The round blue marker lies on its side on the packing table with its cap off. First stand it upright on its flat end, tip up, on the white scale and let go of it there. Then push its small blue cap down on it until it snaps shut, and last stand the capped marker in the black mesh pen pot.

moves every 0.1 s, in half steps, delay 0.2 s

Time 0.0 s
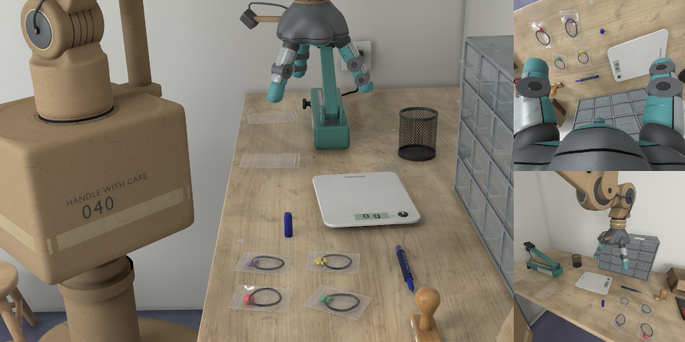C523 R520572499500600500574500568133t500420620i570540620m430540620e438479555

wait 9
R500500500500502500500
R502506497500514500500t500504500i497498500m503498500
R508512493500528500500t500507500i494496500m506496500
R512520487500546500500t500510500i491495500m509495500
R516526482500558500500t500511499i491495499m509495499
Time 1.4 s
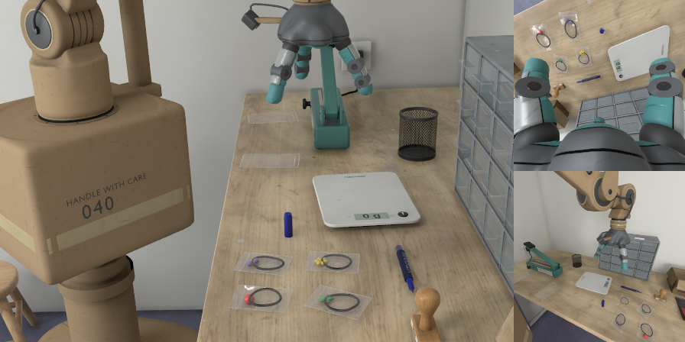C523 R521574499500600500580500560133t500423620i566538620m434538620e439479554

R519530481500564500500t500511499i491495499m509495499
R519530481500566500500t500511499i491495499m509495499
R517530483500566500500t500511500i491495500m509495500
R516530482500566500500t500511500i490494500m510494500
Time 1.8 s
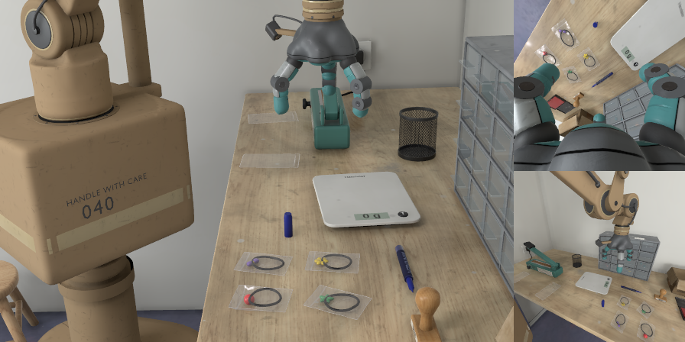C523 R525580495500600500599500517108t500436619i556532620m444532620e444483550

R517528480500564500500t500512500i489494500m511494500
R519528481500564500500t500512500i490494500m510494500
R517530483498566499500t500512497i490494498m510494498
R517530483498566499500t500512494i490494495m510494495
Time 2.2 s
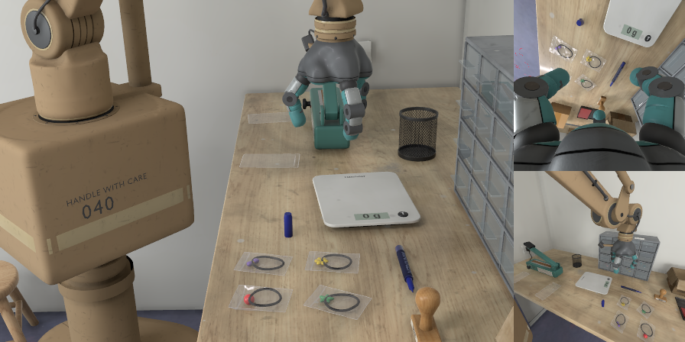C523 R529587491500600500595501468083t500449619i545526620m455526620e450488545

R517528483500564500500t500512492i490494493m510494493
R519528481500564500500t500511493i490494492m510494492
R517530480500566500500t500511495i490494494m510494494
R516528482501566498500t500511497i490494496m510494496
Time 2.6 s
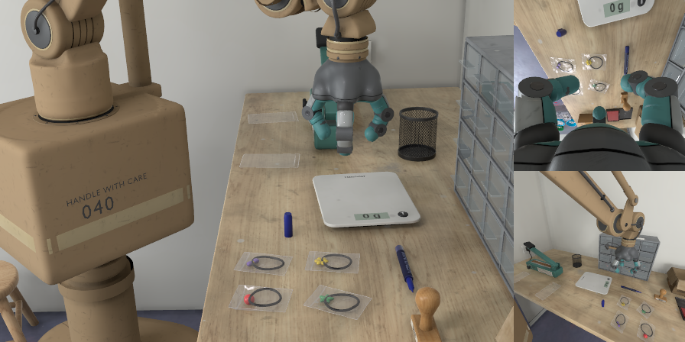C523 R533593487500600500568500427056t500463612i534520614m466520614e455493542

R517528483501564498500t500503499i496498498m504498498
R517528483500564500500t500507495i490494493m510494493
R517530480500566500500t500502500i498499500m502499500
R517530480498566499500t500501499i498499499m502499499
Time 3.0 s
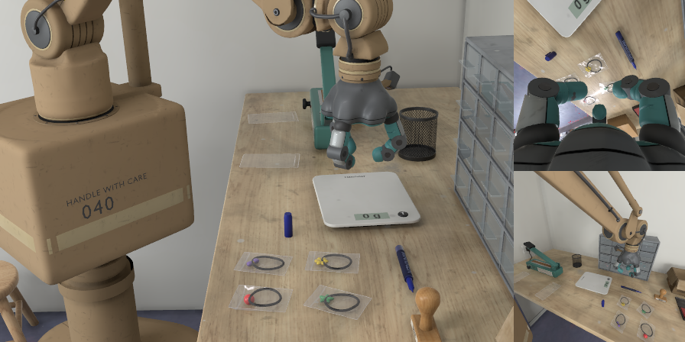C523 R537600483500600500525501403038t500471609i526515609m474515609e459499538

R517528483498564499500t500505497i494496496m506496496
R517528483500566500500t500500501i500500501m500500501
R517530480500566500500t500501500i499499500m501499500
R517530480500566500500t500503499i495497498m505497498
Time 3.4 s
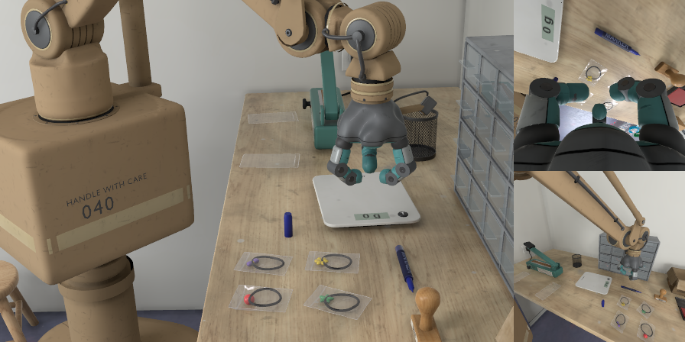C523 R541606479500600500476500403027t500476607i521512607m479512607e463506534

R517528483500566500500t500499501i501500501m499500501
R517528483500564500500t500502499i496498498m504498498
R519530481500564500500t500498503i503502503m497502503
R517530480500566500500t500498502
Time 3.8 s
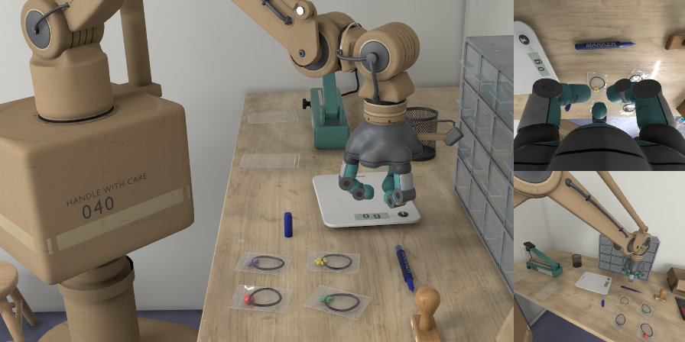C523 R545613475500600500433500426026t500476608i520511607m480511607e467513531

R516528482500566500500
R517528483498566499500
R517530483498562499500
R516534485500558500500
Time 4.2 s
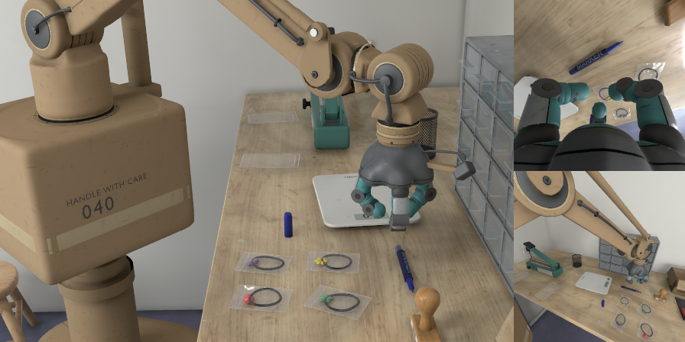C523 R548620471500600500406500467030t500474610i522513609m478513609e471521528

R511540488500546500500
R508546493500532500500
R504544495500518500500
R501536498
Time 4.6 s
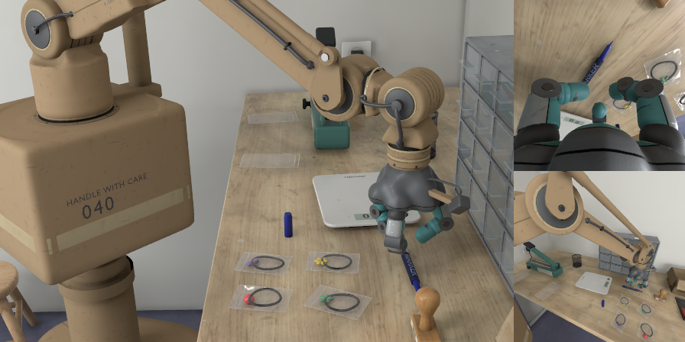C523 R551629468500600500400500501031t500474610i522513610m478513610e474530526

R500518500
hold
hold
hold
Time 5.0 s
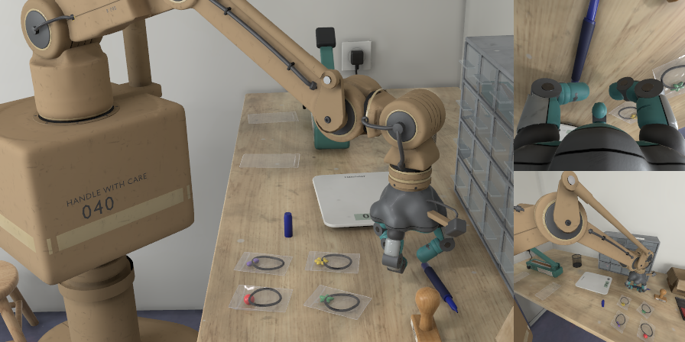C523 R552633468500600500400500504031t500474610i522513610m478513610e475534525

hold
R513500502498492499500
R528504503497484498500
R535514503497480498500
R533522502500482497500
R523528502500488497500
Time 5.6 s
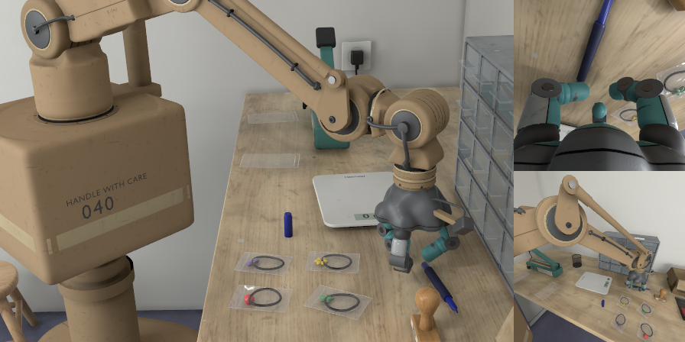C523 R556634468501600499400501496031t500474610i522513610m478513610e476538526

R512530501498494499500
R503524500
R500514500
R499506502
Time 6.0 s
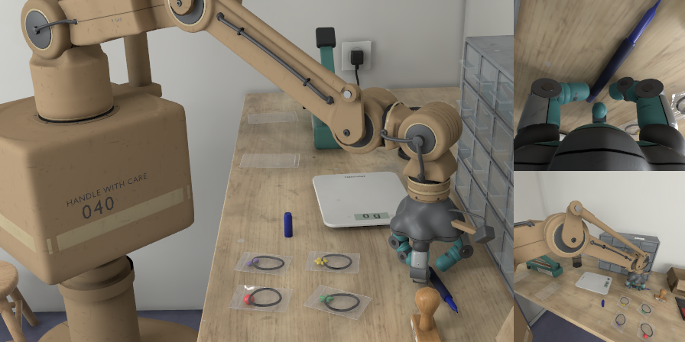C523 R560640468502600498401502488031t500474610i522513610m478513610e478545525

hold
hold
Rt500503501i497498500m503499500
Rt500504501i496497500m504498501
Rm504498500
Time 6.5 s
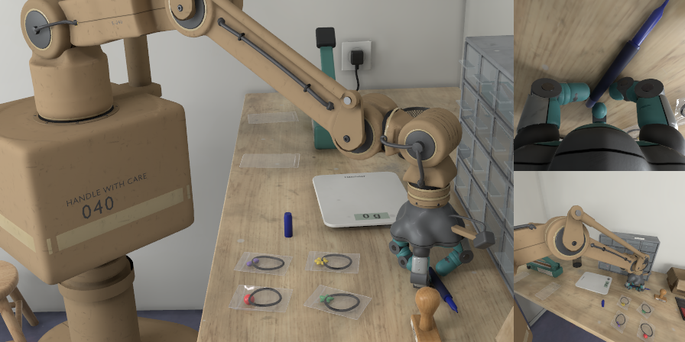C523 R560641469502600499401502488030t500475609i522513610m478513609e478545525

R498504499500500500500t500504500i494497502m505497502
Rt500504500i494497502m505497502
Rt500504500i494497501m505497502
Rt500499500i495497500m505497501
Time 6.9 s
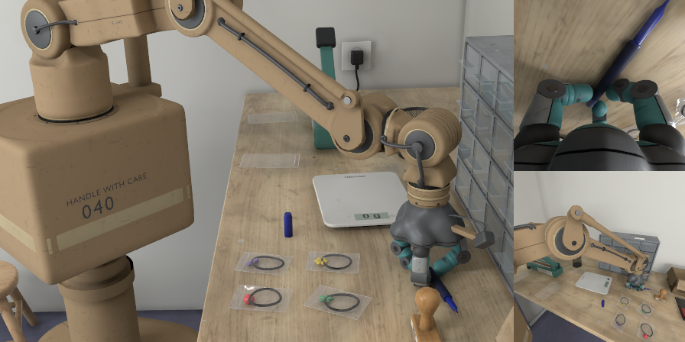C523 R560641469502600499401502488019t500480609i517510611m483510610e478545525

hold
hold
Ri497499499
Ri497498499m503498499
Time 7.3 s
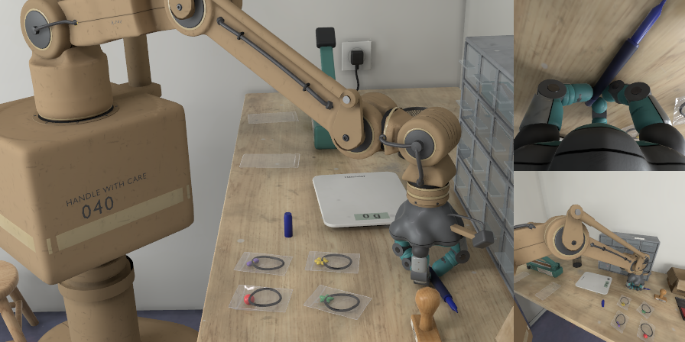C523 R559641469502600499401502488013t500478610i513507611m487507611e478545525

hold
Ri497498499m503498499
Ri497498498m503498499
Ri496498498m503498498
Rm503498498
Ri496498498m504498498
Ri499499499m501499499
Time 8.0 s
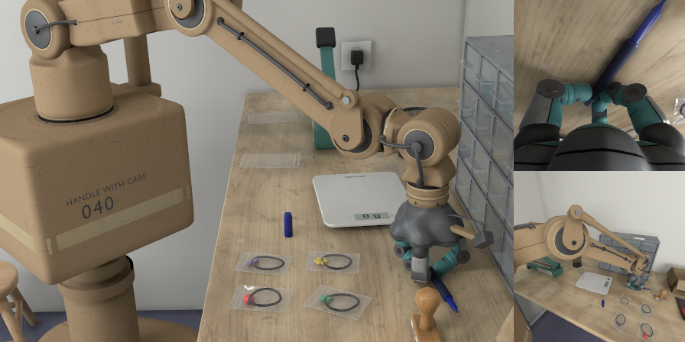C523 R559641469502600499401502488009t500478610i510506611m490505610e478545525

Rt500503498i497498496m503498496
Rt500504497i495497494m505497494
Rt500505497i494497494m506497494
hold
R500502500t500504498
R500498500
R500490500
R500482500
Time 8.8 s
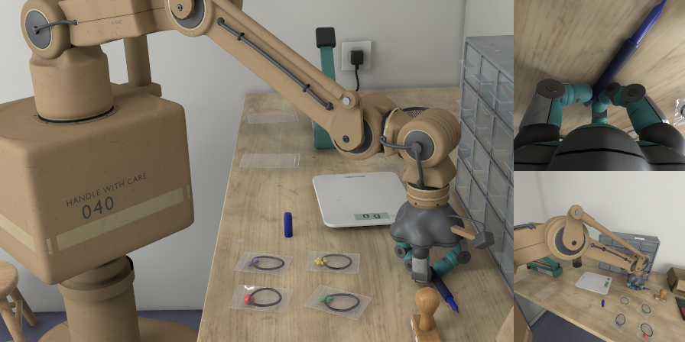C523 R560641469503600499401502488008t500478609i509505610m491505609e478545525

R500472500
R500466500
R500466500
R499472502
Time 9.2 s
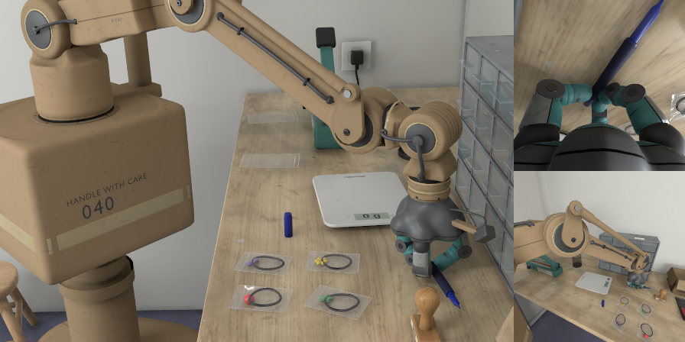C523 R560637468502600499401502488008t500478609i509505610m491505609e478541526

R499480502
hold
hold
hold
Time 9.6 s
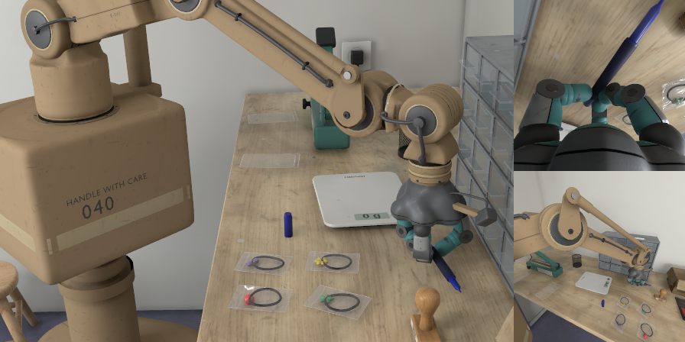C523 R560632469502600499401502488008t500478609i509505610m491505609e477538526

R489500519500494500500
R477502542499488502500
R466504560499484502500
R463512564499482502500
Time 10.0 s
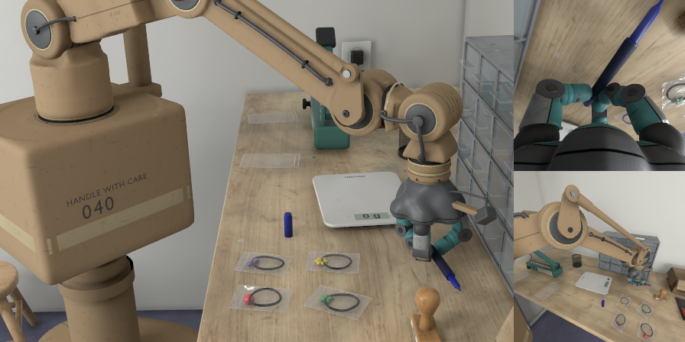C523 R558632471502600499401502485008t500478609i509505610m491505609e476533528

R469522552499484502500
R481528533499490502500
R491530516
R496526505
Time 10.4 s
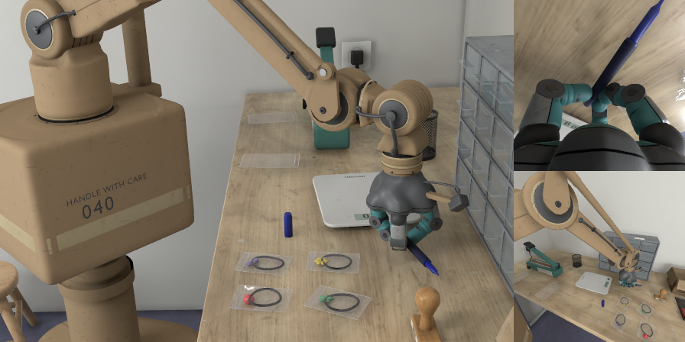C523 R551636483502600497404501474008t500478609i509505610m491505609e476526532

R500518500
R500512500
hold
hold
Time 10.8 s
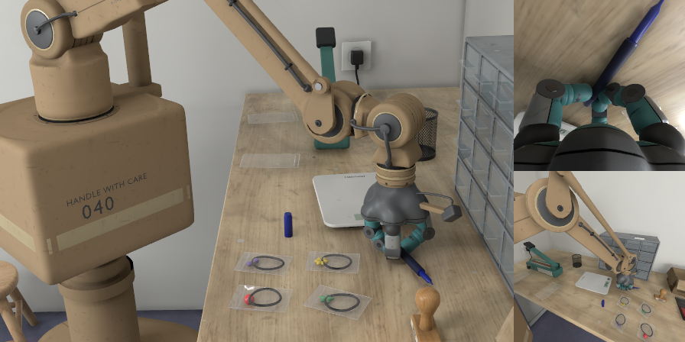C523 R551641484501600497404501473008t500478609i509505610m491505609e477529531

R498502499
Rt500502498i499500497m500500497
Rt500499500i507504500m493504500
Rt500497501i513507501m486508503
Rt500496501i513508501m486508502
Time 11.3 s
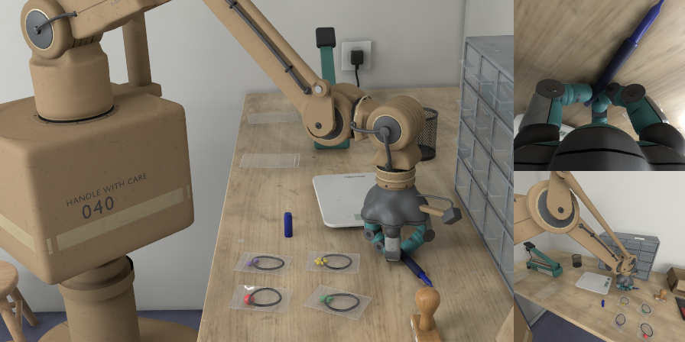C523 R551641484501600497404501473010t500477609i510506609m490506608e477529531

Ri512507501m488507501
Rt500496501i506503500
Ri502501500m495503500
R500500500
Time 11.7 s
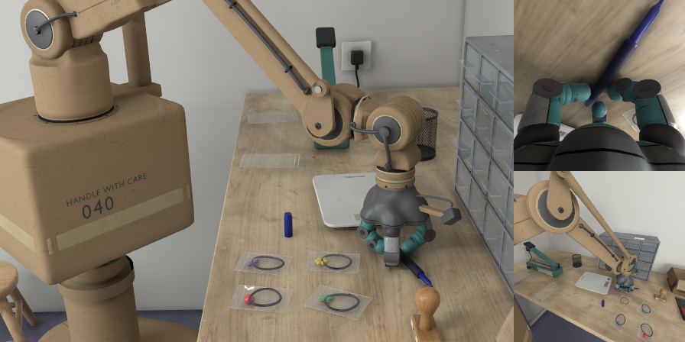C523 R550641484501600497404501473030t500475609i522513609m478513609e477529531

R500490500t500497502
R500480500t500500501i499499499m501500499
R502470494t500503499i497498498m504498498
R505464486t500505496i495497496m506496496
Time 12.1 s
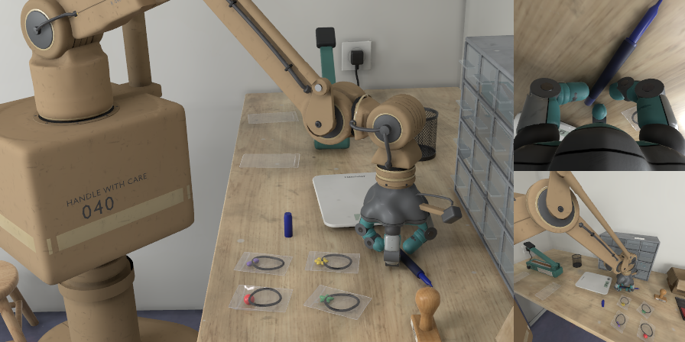C523 R550639484501600497404501473034t500473610i522513609m475514609e476528532

R510470465502500501500t500501500i501500501m502499501
R516480447503500502500t500499501
R518492441504500501500
R515498449
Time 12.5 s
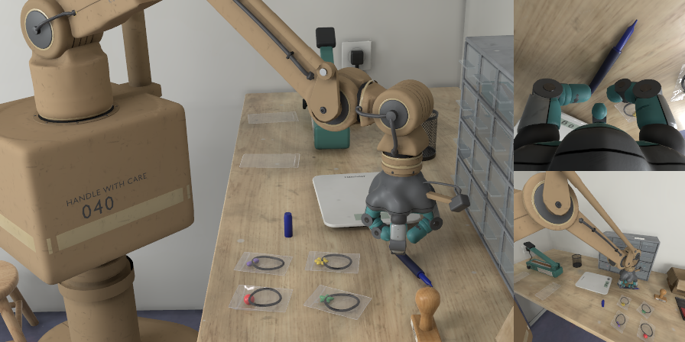C523 R553633477500600499404500473028t500476609i521512608m479512609e476529529

R507498470
R501500491500500500500
hold
hold
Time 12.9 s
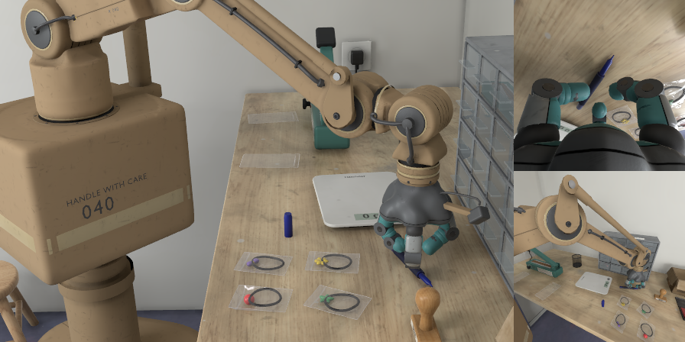C523 R555633470500600500404500473030t500475610i522513610m478513610e476535526

R500506500
R502514501
R502524501500498500500
R500530500
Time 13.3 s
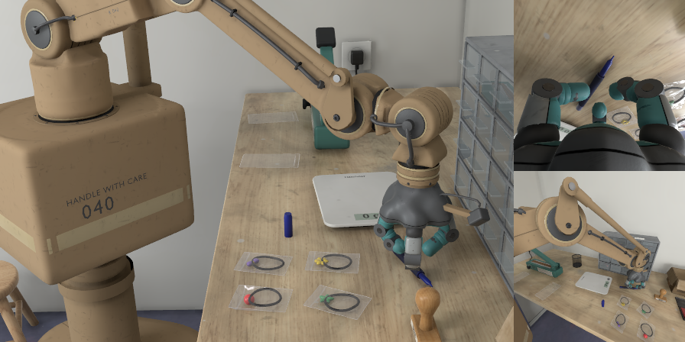C523 R555635470500600500404500473030t500475610i522513610m478513610e476536526

R498526499
R498520499
R500516500
R500510500
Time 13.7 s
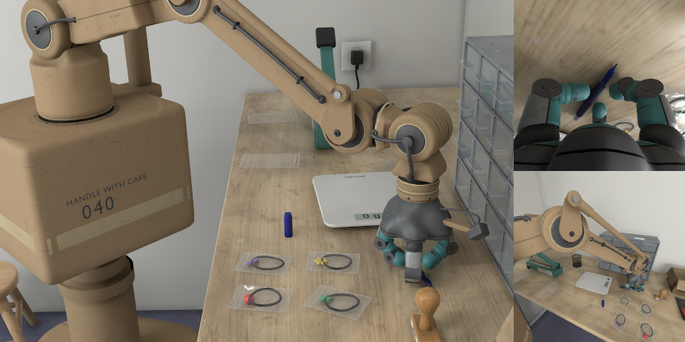C523 R555640470500600500404500472030t500475610i522513610m478513610e477541525

hold
Rt500499501
hold
Rt500498501
Rt500500501i498499500m502499500
Rt500504501i496497500m504497500
hold
Rt500504501i495497502m505497502
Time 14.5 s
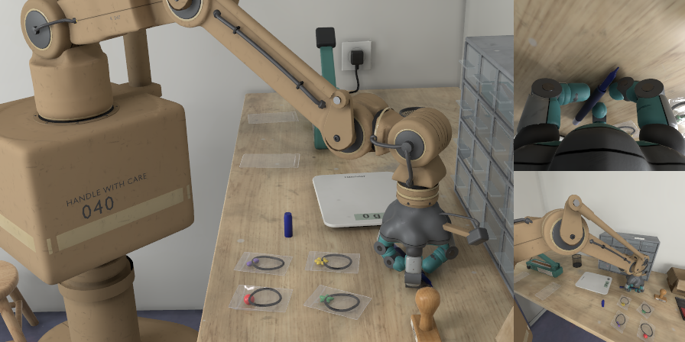C523 R555641470500600500404501472029t500475609i522513610m478512610e477541525

Rt500504501i494497503m506497503
Rt500504501i494497502m506497502
Rt500499500i495497500m505497500
Ri500500499
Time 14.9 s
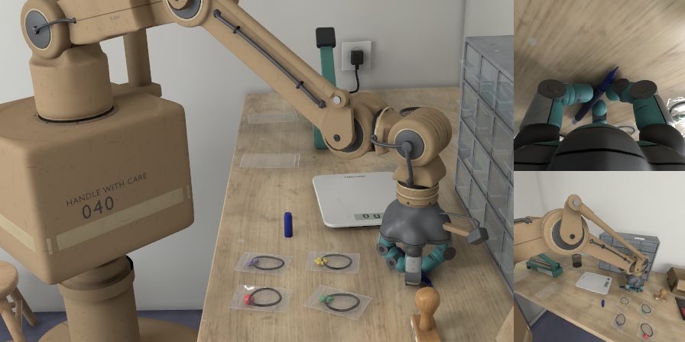C523 R555641470500600500404500472018t500480610i517510612m484509612e477541525

Rt500499499m504498499
Rm503498499
Rm503498499
Rm503498498
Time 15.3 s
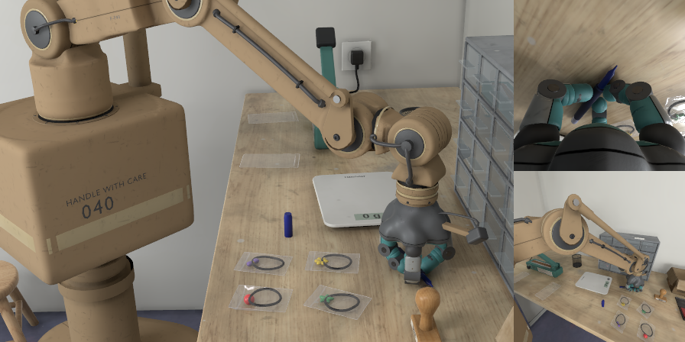C523 R555641470500600500404500472015t500479610i515509611m487507611e477541525

hold
Rt500501499i499499499m502499499
Rt500503498i496498497m503498497
Rt500504497i494497496m506497495
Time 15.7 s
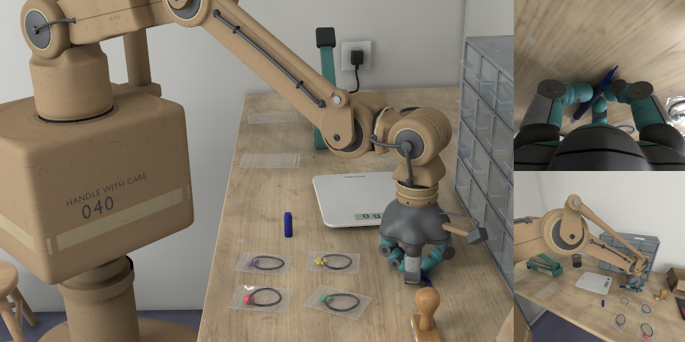C523 R555641470500600500404500472014t500479610i516509611m488507611e477541525

Ri495497496
Ri497498498
Ri497498498
R500500500
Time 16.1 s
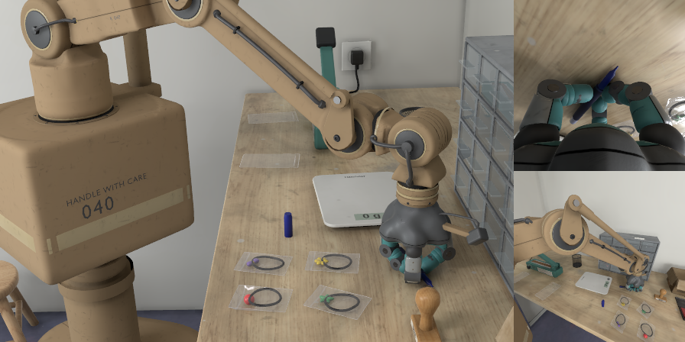C523 R555641470500600500404500472011t500479609i513507609m489506610e477541525

R500494500
R502486501
R500476500
R499468502
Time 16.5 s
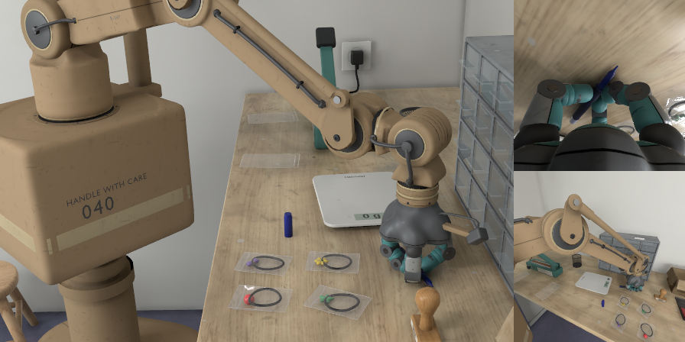C523 R555641470500600500404500472011t500479609i512507609m490506610e477540525

R499464502
R500468500
R500476500
hold
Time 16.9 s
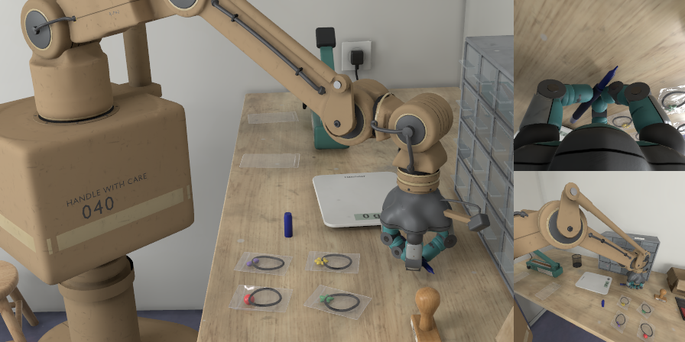C523 R555634470500600500404500472010t500479609i512507609m490506610e476536526

R500496500
hold
hold
R498488506499496494500
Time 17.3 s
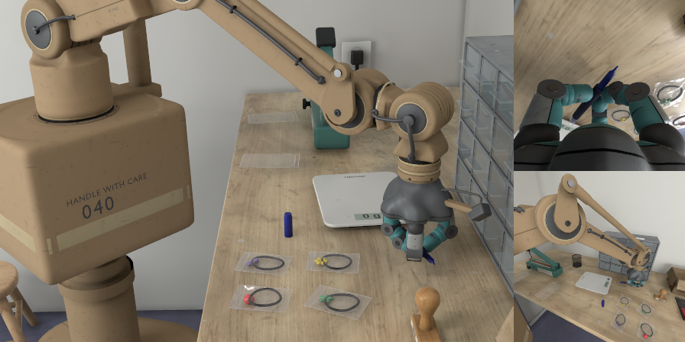C523 R555632470500600500404500472010t500479609i512507609m490506610e476535526

R498476513498490489500
R494466525495480479500
R494464535492470470500
R491470546492462460500
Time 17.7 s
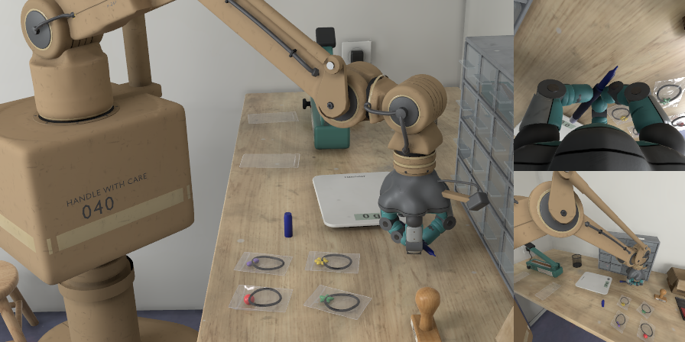C523 R555628473509600499407508465010t500479609i512507609m490506610e473526528

R492478551491458454500
R491480553490456453500
R490480555491456451500
R491482553493456452500
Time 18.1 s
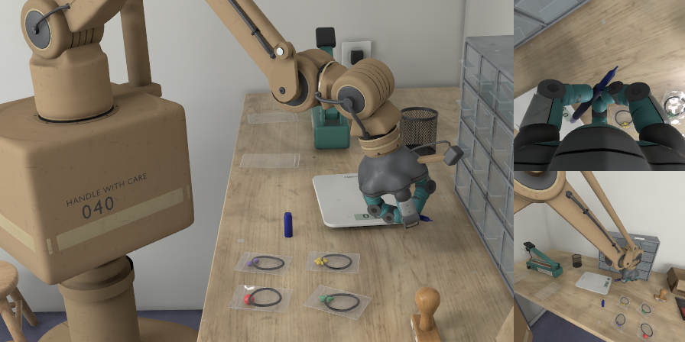C523 R553622484540592500428531438010t500479609i512507609m490506610e466510532

R494482552493456452500
R494482552491454451500
R491482553491454451500
R494484552491454451500
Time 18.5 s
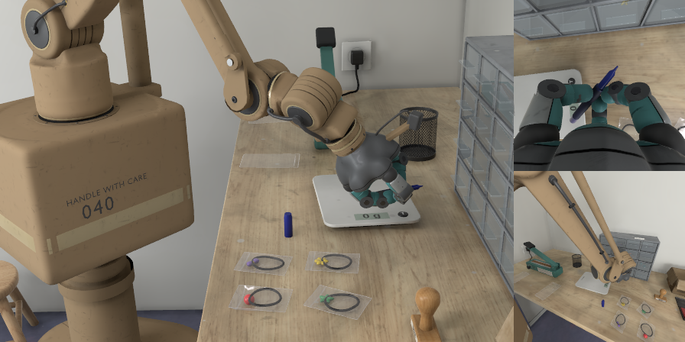C523 R552618495568572513467546417010t500479609i512507609m490506610e462507531

R494484552491454451500
R494484552491454451500
R494482552493454452500
R494484552493454452500
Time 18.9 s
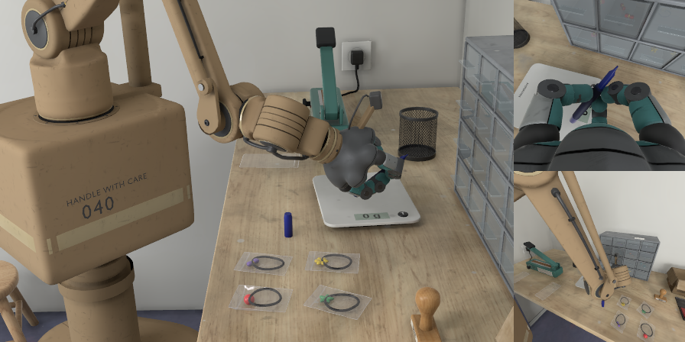C523 R550614507582547534513543411010t500479609i512507609m490506610e462511526

R494484552491454451500
R494484552491454451500
R495484554491452451500
R496488549491454454500
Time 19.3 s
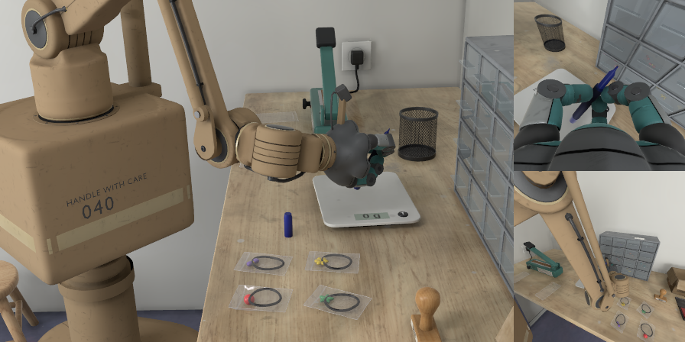C523 R548610519578521559554525419010t500479609i512507609m490506610e465520523

R497494545492460457500
R496510536494468468500
R497524525497478478500
R499530512498488489500
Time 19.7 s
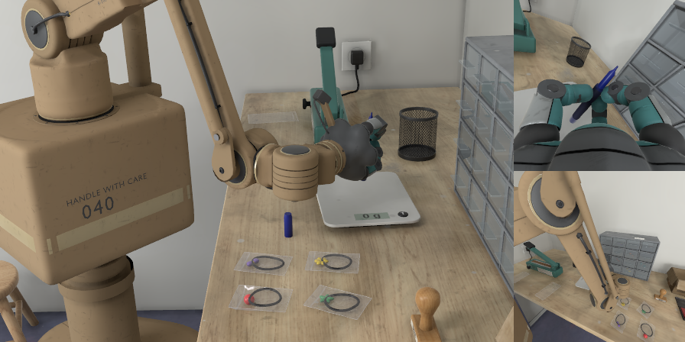C523 R547609528562504578578501438010t500479609i512507609m490506610e470529522

R500530503
R499518502
hold
hold
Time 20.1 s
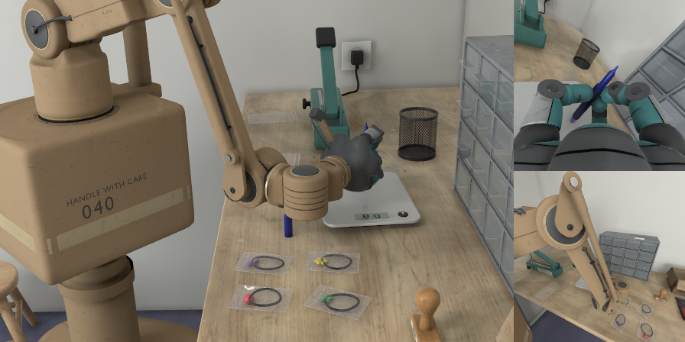C523 R547615530558501581581496442010t500479609i512507609m490506610e472536521

hold
R500504500
R500506500
R500508500
R500510500
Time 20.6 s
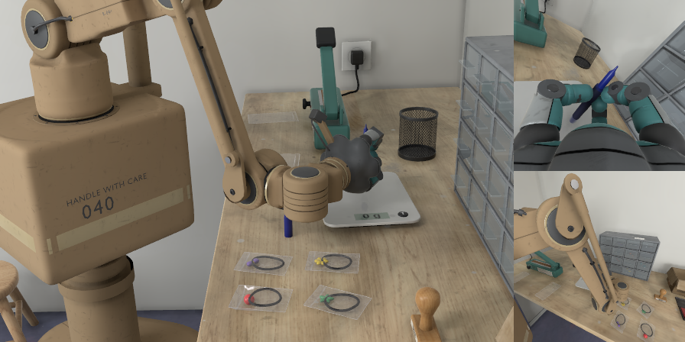C523 R547616530558501581581497442010t500479609i512507609m490506610e473537521

R500510500
R500508500
R500506500
hold
